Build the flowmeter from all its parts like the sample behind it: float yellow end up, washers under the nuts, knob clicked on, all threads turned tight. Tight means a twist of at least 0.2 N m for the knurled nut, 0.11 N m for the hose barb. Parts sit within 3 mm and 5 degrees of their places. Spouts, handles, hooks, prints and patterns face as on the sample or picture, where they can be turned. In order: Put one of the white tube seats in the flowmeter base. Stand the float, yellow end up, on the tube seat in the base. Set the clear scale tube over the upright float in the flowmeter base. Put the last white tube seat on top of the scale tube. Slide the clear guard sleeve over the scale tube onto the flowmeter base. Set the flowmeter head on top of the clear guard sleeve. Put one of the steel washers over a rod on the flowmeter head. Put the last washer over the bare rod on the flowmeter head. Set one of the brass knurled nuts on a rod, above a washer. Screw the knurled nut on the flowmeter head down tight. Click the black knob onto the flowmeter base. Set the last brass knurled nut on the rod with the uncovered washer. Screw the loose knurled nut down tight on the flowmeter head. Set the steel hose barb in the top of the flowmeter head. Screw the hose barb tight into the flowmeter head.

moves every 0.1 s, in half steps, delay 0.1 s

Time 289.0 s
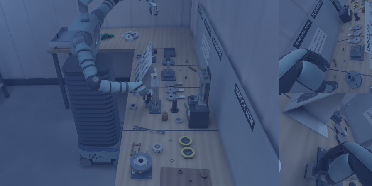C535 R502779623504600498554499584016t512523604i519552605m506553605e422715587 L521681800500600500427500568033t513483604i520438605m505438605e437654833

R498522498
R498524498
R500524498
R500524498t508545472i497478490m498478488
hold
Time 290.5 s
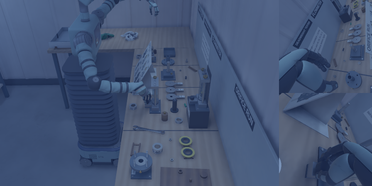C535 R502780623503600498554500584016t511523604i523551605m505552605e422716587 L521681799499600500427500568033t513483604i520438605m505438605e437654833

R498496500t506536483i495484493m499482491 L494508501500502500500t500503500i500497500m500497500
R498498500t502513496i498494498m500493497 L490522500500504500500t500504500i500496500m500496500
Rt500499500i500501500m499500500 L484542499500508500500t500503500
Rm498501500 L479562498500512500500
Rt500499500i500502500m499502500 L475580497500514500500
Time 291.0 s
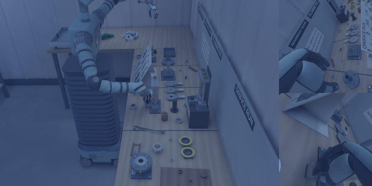C535 R502780623503600498554500584019t511521604i523552605m506553605e422716587 L519688799499600500430500571039t513486604i520435605m505435605e435655834

R498496498t500499500i500502500m500502500 L471592495500516500500
R498486498t500496500i500506500m500505500 L468598494500518500500
R496474501t501491500i499511500m500512500 L468598494500518500500
R492468501t501492500i498511500 L469598496500518500500
R488462500t501495500m500506500 L469598496500518500500
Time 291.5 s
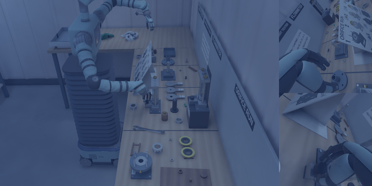C535 R501776623503600498554500584034t511515604i523560605m505562605e421714586 L511715798499600500442500582040t512487604i520434605m505434605e431661837

R478446500t501499500i498503500 L468598494500516500500
R467426500 L468598494500516500500e504530501
R467410498 L468598494500518500500
R475398495502502500500 L469596496500518498500
R487392494502514502500 L471598495500518498500
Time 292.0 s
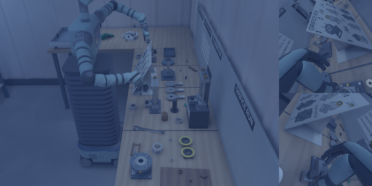C535 R495758623504600498555500584040t512513604i520565605m505566605e416703579 L503743796500600500457500590040t512487604i520434605m505434605e431670838

R499390492502530502500 L471598495500516500500
R512392490502536502500 L469598496502516500500
R522394488502536502500 L471594495502518500500e510556490
R528394487502536502500 L477584496500516500500e512552488
R532394486502536502500 L483570497500512500500
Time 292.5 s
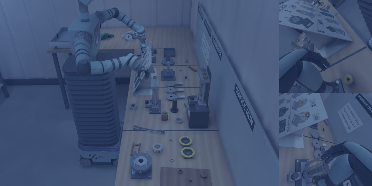C535 R497728620502600498576499565040t512513604i520565605m505566605e414682573 L496771795500600500472500596040t512487604i520434605m505434605e433686836

R532396486502536502500 L487550498502508500500
R530398486502534502500 L494528499
R526406487502530502500 L496510499500502500500
R522420488500526500500
R515444493500518500500
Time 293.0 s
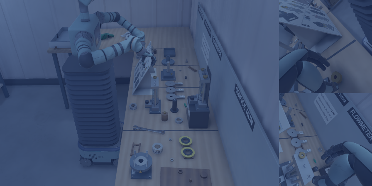C535 R506701616500600500593500537040t512513604i520565605m505566605e419670575 L494781795500600500478500597040t512487604i520434605m505434605e435694834

R509466496500512500500
R504484497
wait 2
L498498500
hold
R496498501
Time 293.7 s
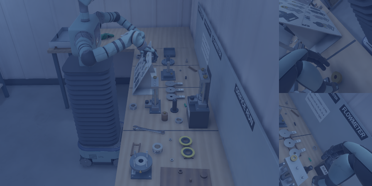C535 R508696615500600500595500530040t512513604i520565605m505566605e422668576 L494781795500600500478500597040t512487604i520434605m505434605e435694834

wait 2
L500504498500500498500
L500514498
L500522498
L500526498
L498522498
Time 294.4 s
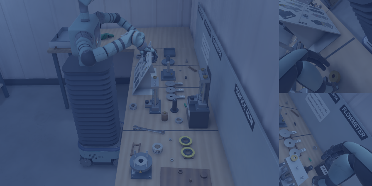C535 R508696615500600500595500530040t512513604i520565605m505566605e422668575 L494784794500600500478500597040t512487604i520434605m505434605e435697833

L498514498
hold
hold
L498498500
hold
Lt500497500i500503500m500503500
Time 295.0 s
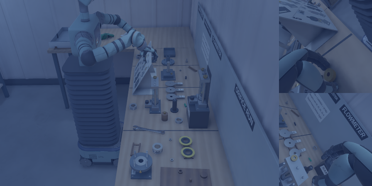C535 R508696615500600500595500530040t512513604i520565605m505566605e422668575 L494788794500600500478500597040t512487604i520434605m505434605e436700832

Lt500494500i500505500m500505500
Li500505500m500505500
Lt500495500i500505500m500505500
Lt500496500i500505500m500505500
Lt500496500i500505500m500505500
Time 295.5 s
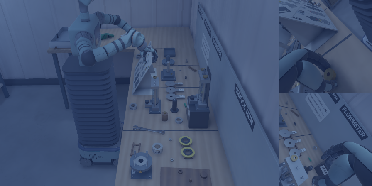C535 R508696615500600500595500530040t512513604i520565605m505566605e422668575 L494788794500600500478500597028t513481604i520440605m505440605e436700832

Lt500496500i500505500m500505500
Lt500496500i500505500m500505500
Lt500501500i500501500m500506500
Lt500498499i500502499m500501499
Lt501493499i499503499m500502499
Lt501488497i499505499m500502498
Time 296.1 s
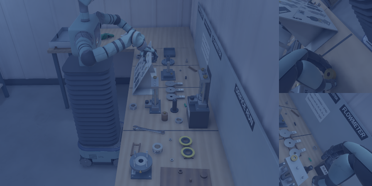C535 R508696615500600500595500530040t512513604i520565605m505566605e422668575 L494788794500600500478500597021t513480605i520445606m505447606e436700832

L498494500t501491498i499504499
L498486500t500491498i499505499m500504499
L498474498500498500500
L498454498500490500500
L500434498500480500500m500504498
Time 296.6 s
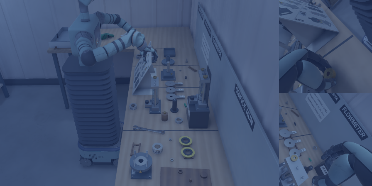C535 R508696615500600500595500530040t512513604i520565605m505566605e422668575 L494786794500600500477500597019t513477604i520445606m506446606e435698833

L501414494500474500500t501491498m500505498e484424523
L502400489500468500500t501489498i499506499e487418519
L503398483498466500500t501488497i499506498e484420513
L506398477498466500500
L509400472498468500500
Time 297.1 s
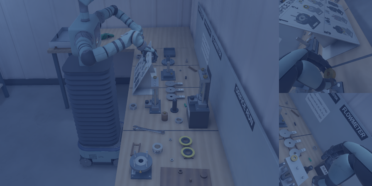C535 R508695615500600500595500530040t512513604i520565605m505566605e422667575 L495762792500600500453500588019t512477605i520445606m506446605e431678838

L512402467498468500500
L513404461500466500500
L514406457500466500500
L516406454498466500500
L518408454498466500500
